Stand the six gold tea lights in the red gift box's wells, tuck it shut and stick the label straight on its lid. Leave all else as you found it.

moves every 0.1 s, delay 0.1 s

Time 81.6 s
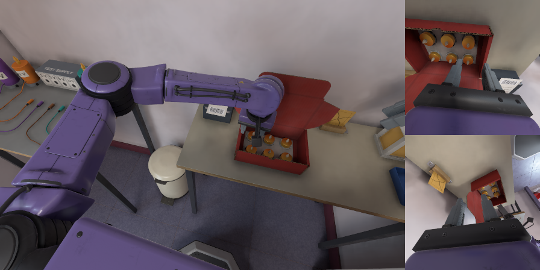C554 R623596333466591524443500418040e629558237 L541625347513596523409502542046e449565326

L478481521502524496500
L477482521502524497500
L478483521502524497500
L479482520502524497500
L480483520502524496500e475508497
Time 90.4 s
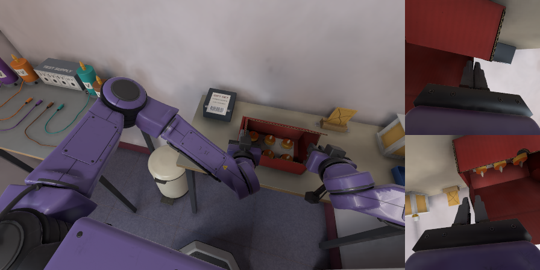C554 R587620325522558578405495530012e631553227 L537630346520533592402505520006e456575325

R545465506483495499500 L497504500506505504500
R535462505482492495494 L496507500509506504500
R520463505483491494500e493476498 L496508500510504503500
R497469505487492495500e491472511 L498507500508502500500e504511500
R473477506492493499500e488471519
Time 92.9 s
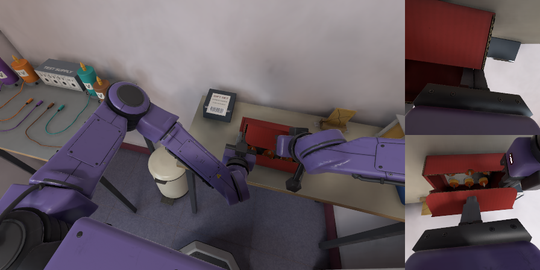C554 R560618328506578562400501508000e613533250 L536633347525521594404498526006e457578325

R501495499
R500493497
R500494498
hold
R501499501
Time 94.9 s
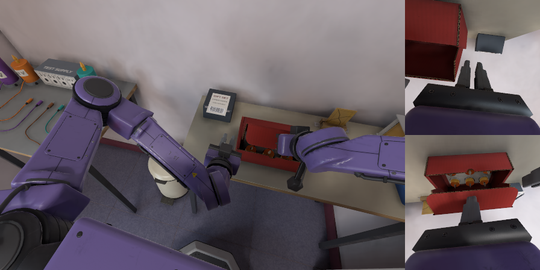C554 R560616327506578562400501509000e613531247 L520625340528535589406492532014e436568326

L506494516485515512500
L509495516485516512500
L511496517485516511497
L511496517485516511500
L512495517485516511500
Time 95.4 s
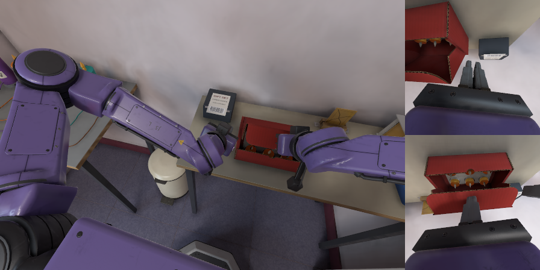C554 R560616327506578562400501509000e613531247 L523623347538559572417486554008e427555322

L512495516485516512500
L512495515485516512500e502488497
L512496515486516512500
L511496515486516511503
L512497514486516511503
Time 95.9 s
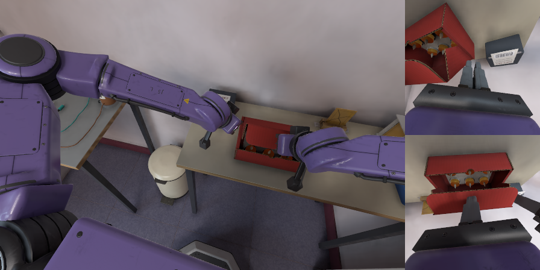C554 R560616327506578562400501509000e613531247 L528621354539579547435488575010e428549321

L513498513485516511489
L513499512485516512500
L519501515488516510500
L530503521495518508500e540521509
L542508527501519505500
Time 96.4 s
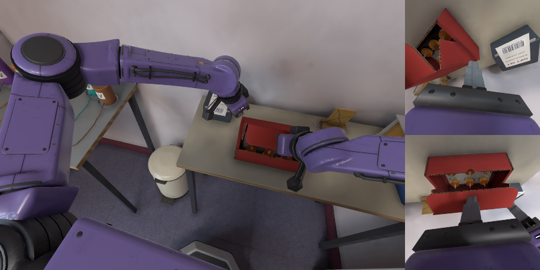C554 R560616327506578562400501509000e613531247 L534620360533592521456496590000e440553324

L551513529505519503500
L557516529507519502500
L561519527508519501500
L557521522508518500500
L549525512506514499500
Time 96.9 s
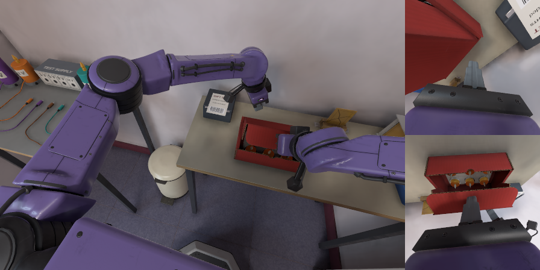C554 R560616327506578562400501509000e613531247 L557626373534592516484489598000e468566322

L536528501504509498500
L526529491502505496500
L516527488
L510521488501501497500
L506513492e497508500
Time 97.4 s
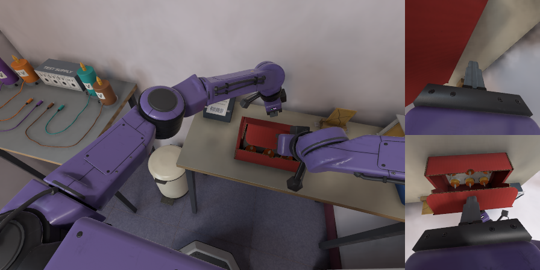C554 R560616327506578562400501509000e613531247 L570638371539591515495485599000e479575317

L503506496
L501502499500500499500
hold
hold
hold
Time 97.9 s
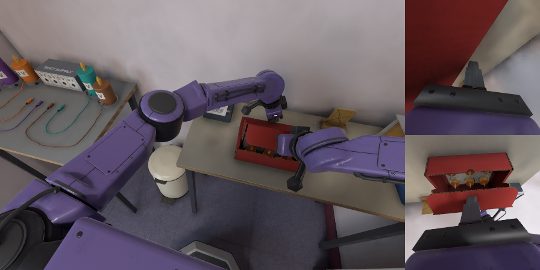C554 R560616327506578562400501509000e613531247 L571640370541590516495485599000e478577318

L498500496
R500501500 L496500491500499500500
R500506499 L496500491
R499512498500499500500
R500518498
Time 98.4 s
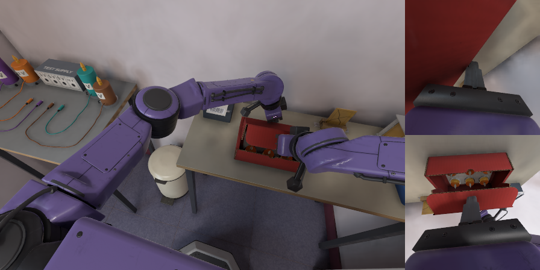C554 R560617327506578562400501508000e613532248 L570640368541590516494485599000e475575319

R500519499 L500502499
R501519500
R501518503
R502518506
R503517509
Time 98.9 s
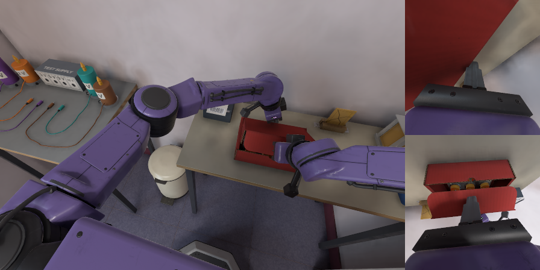C554 R559624326505578562400501507000e613535252 L570640368541590516494485599000e475575320

R502518507
R502519504
R501519500
R500519498
R500519497
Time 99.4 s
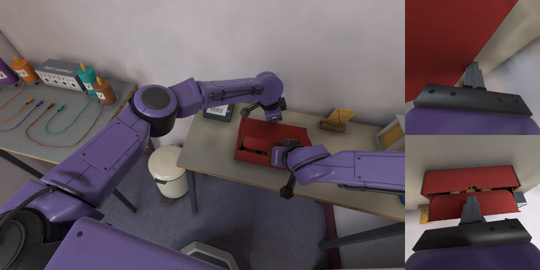C554 R560631327505578562400501507000e613539256 L570640368541590516494485599000e475575320

R500518497
R500513499
hold
hold
hold
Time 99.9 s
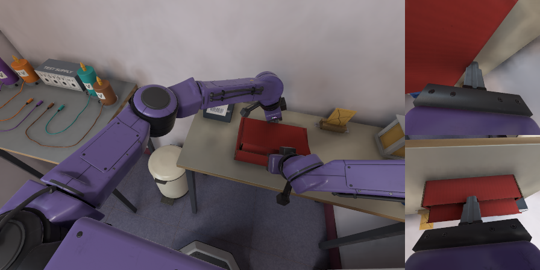C554 R559637325505579562400501508000e613542258 L570640368541590516494485599000e475575319

R499500495 L500487501
R497496490 L497474504501500500500
R496482488e504492487 L483467507508500501500
R495467490 L465472509516499502500
R495458495 L451481508522499503500e446460513
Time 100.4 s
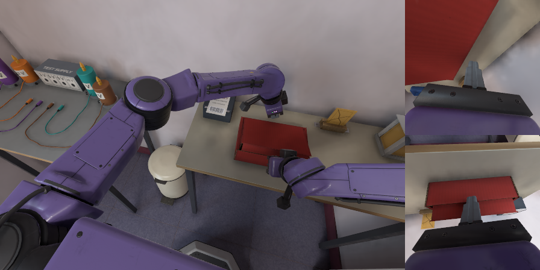C554 R558632322505578562400500508000e614539254 L565631369540589524494477597000e468567322

R496460499499499500500 L446486505523499503510e447461508
R498471504495495499500 L451493502523500504507e457467502
R500483507491490498500 L457498500523499505500e470472498
R502493508488485497500 L463503498524499506500e480480497
R502497509487483497500 L464505497524499506509
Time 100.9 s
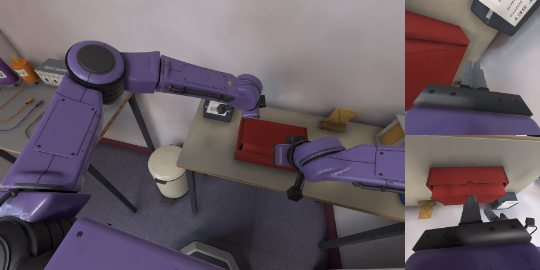C554 R557620323501583555400503498000e614532247 L545627370534577554495444583004e451552323

R502499511486482497500 L464506496524499506500
R502501512486482497500 L463507495524499505504
R502502513485482496500 L464507494524499505500
R503503513486482496500 L465507494524498505505
R503503512486482496500 L467506494524498505500e495513504
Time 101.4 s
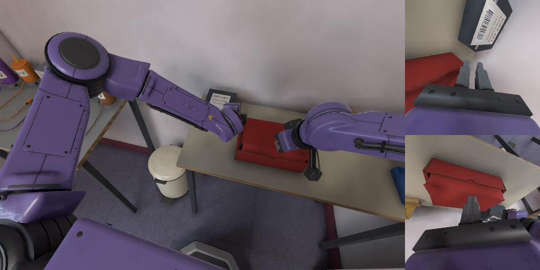C554 R558620328493593536405505471000e613534251 L529630368528556578500418558022e445551323

R503504511486483497500 L469506495524498505500
R503505509487484497500 L469508497525499504500
R502508509488485498500 L469509500524499501500
R502515507492490498500e496515516 L474510504524500498500
R501521506 L480509507522500496500
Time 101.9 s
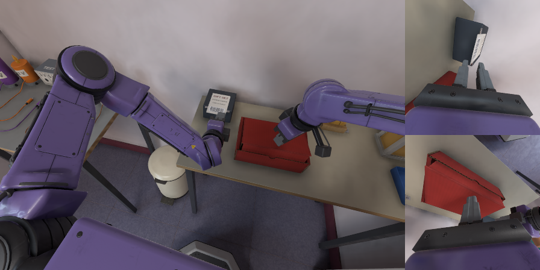C554 R560623332491598516414500449000e610540260 L516633367526526593502403526022e443559325

R501526503 L487508507517501498500
R501527501 L491505504511500501500e507511501
R501524500 L494502501505500503500e506501500
R501519500
R501514500
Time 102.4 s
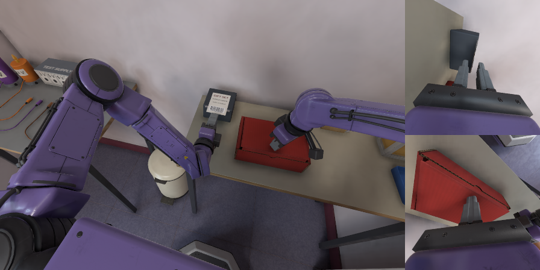C554 R560633333491599515415500448000e610544263 L512635368526510596503401510022e445564326

R500512500
R500509500
R500503501
R501489503
R502475509
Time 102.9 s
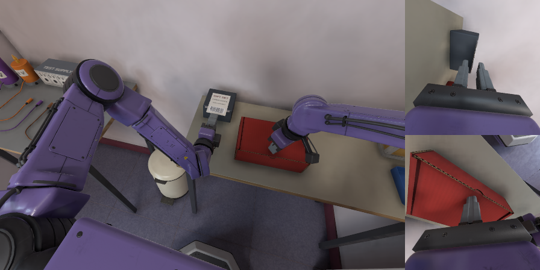C554 R560636333492599515414501448000e609545264 L511635368526510596503401510022e445565326

R504469524e495496503
R506471540e489504513
R508477553
R509482557
R508486547
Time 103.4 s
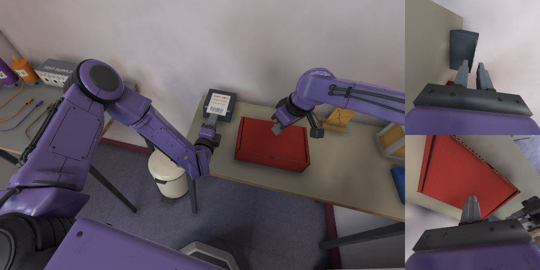C554 R563625350491599515415500448000e604546270 L511635368526511596503401510022e445565326

R505490533
R503494517
hold
hold
hold
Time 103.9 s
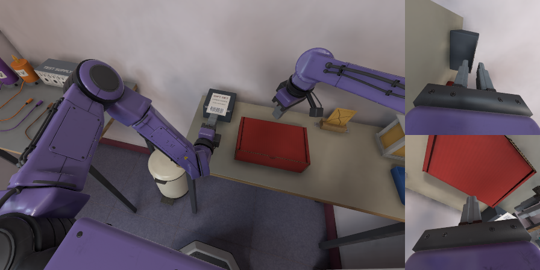C554 R564622359492599515415501448000e599549274 L511635368526511596503401510022e445565326

hold
L503500508
L505500516
L507500521
L506500521
L505500516
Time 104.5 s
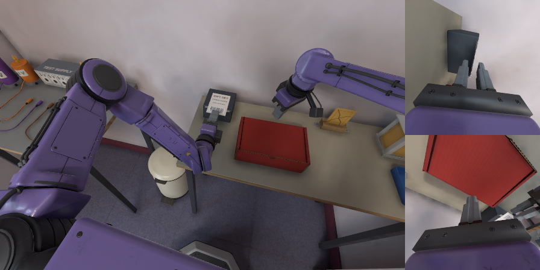C554 R564622359492598515414501448000e599548274 L513636374526510596503401510022e447564326

L503499511
hold
hold
hold
L500500500500499500478
hold
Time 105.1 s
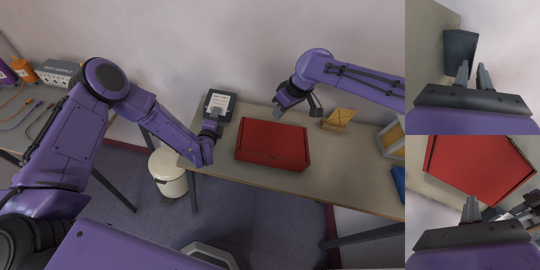C554 R564622359492598515414501448000e599548274 L514635377526510596503401510022e448563326

hold
hold
L500502500
L500496499
L500490499
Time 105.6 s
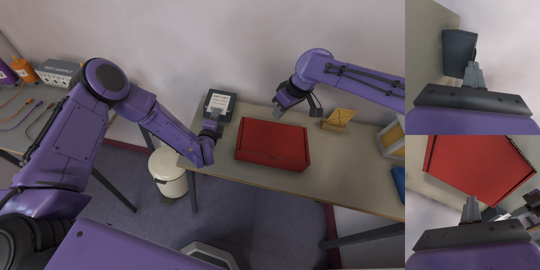C554 R564622359492598515414501448000e599548274 L514635377526510596502400509000e448563326

L500481498
L500475498
L503471496
L509472493
L523480482
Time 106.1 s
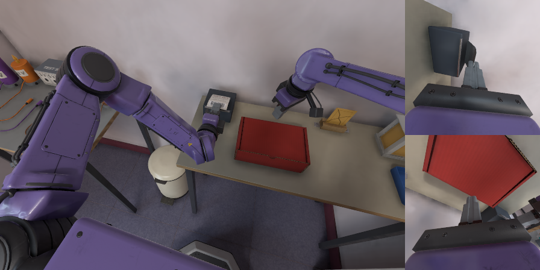C554 R564622359492598515414501448000e599548274 L515625376525510596503401510000e446556324

L536489470499500500500e520505500
L545496461e531515500
L548499458499499500500e536519499
L549499458499499500500e538520497
L549499458e541521494
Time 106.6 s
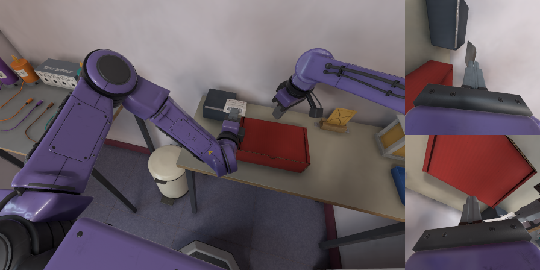C554 R564622359492598515414501448000e599548274 L533622361525512596503401512000e458560324

L549499457e542521491
L549499457499499500500e543522488
L549499457e542522485
L546500459498499501500
L537505467494500502500
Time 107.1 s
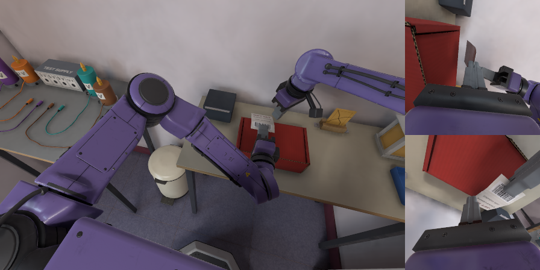C554 R564622359492599515414501448000e599549274 L554622343523514596503401513000e476570319

L526510477490500503500
R499500500 L513515488487500503500
R499500500 L505518495487501503500
R500500500 L501518498491501502500
R501500500 L500516500e499507501
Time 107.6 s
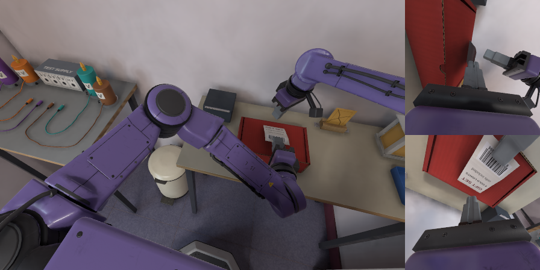C554 R564622358492598515414501448000e599548274 L561628337522530593507405529000e482572316

R502500500 L500511500
hold
hold
hold
R500511500 L498500500500499500500
R500522500 L498500500500498500500
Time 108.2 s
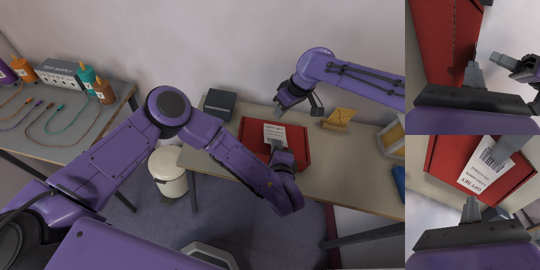C554 R565621359492598515414501448000e599548274 L561630337522531593507405530000e482573316

R500532500
R500532501e502516505
R500528500
R500520500
R500511500
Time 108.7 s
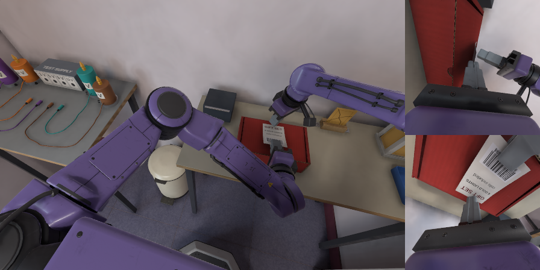C554 R565635359492599515414500448000e599555276 L561630337521531593507405530000e482573315

R500505500 L499500500500500500514
hold
hold
R500502500
L500500498
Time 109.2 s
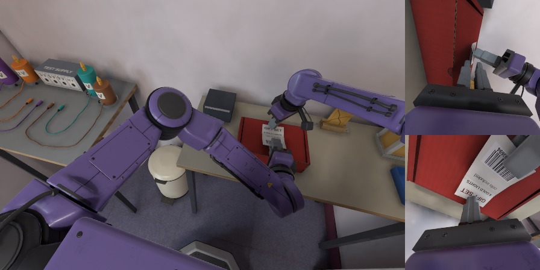C554 R565636359492598515414501448000e599555277 L561630337521531593507405530014e482574316

L497499486e500505500
L494499472
L492499461
L492500460e507510495
L494508469
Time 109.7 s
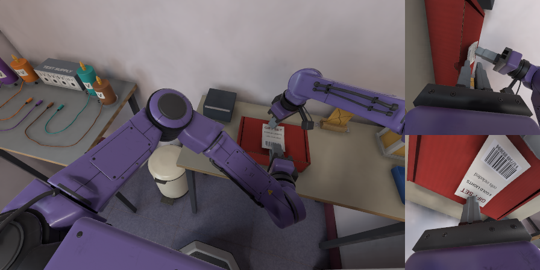C554 R565635359492598515414501448000e599555277 L559629327521531593507405530014e483575315

L496518481
L499529496
L501533505
L503528511
R499502498 L503519513e501508498
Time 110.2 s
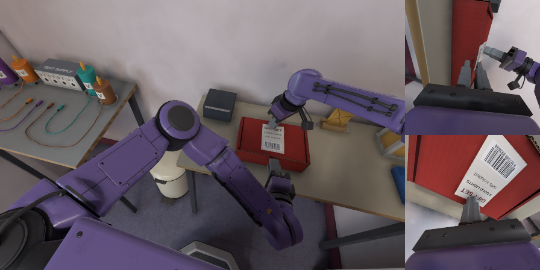C554 R565636359492598515414501448000e599555277 L558639322520530593507405530014e487581312

R497502489 L503509510
R494503477
R492503468
R491503464
R491504464e514488484
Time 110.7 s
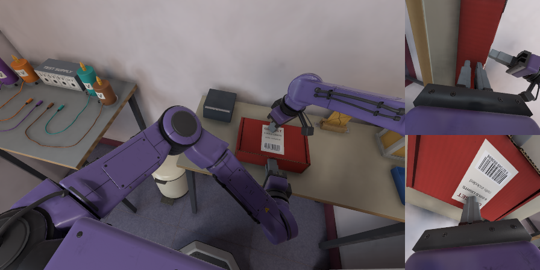C554 R563636352492598516415501448000e603551272 L559643325521531593507405530014e487583312

R491504465e514490484
R492503466
R492501469
R495495478
R497488488
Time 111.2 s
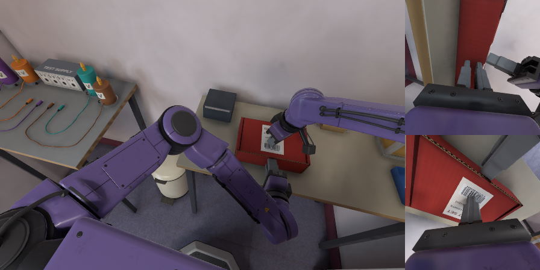C554 R559637337492598516415501448000e608546266 L559643325521531593507405530014e486583312

R499487497
hold
hold
hold
hold
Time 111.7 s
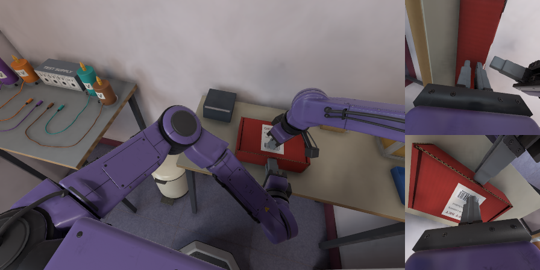C554 R559633335492598515414501448000e608544265 L559643325521531593507405530014e486582312

hold
R502486501 L494499489
R505472501500500500520 L487496479499500500525
R515461501e510490483 L472487477494500501500e483496512
R526462499500500500528 L459477485490500502540e468485522
R538464498 L449470494487501503522e453475529
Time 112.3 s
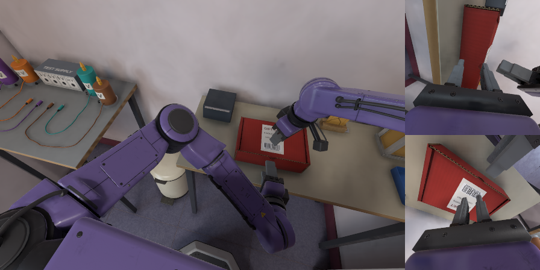C554 R563623336491598515414501448044e611541260 L551639319521536591508407535056e481581316

R544466499500500500520 L448470498487501503514e449472527
R544467498 L457475499489500503500e457477520
R541469498500500500506 L469482499493500502500e469485512
R532476498 L484490500
R523484499 L493496501499499501500
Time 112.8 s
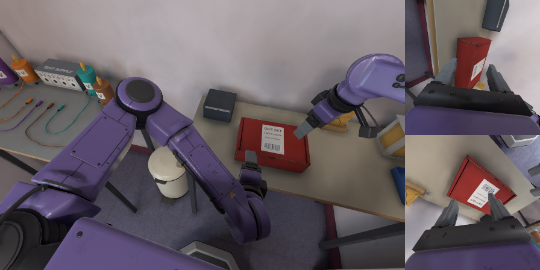C554 R581609335491598516414501448070e618540250 L534630318521550584512413548070e464573324

R512493499
R505497500
hold
hold
hold
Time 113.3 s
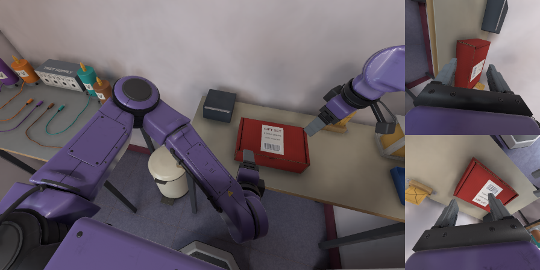C554 R584607335491598516414501448070e618540249 L534630318520550584512413548070e464572323

hold
hold
hold
hold
hold
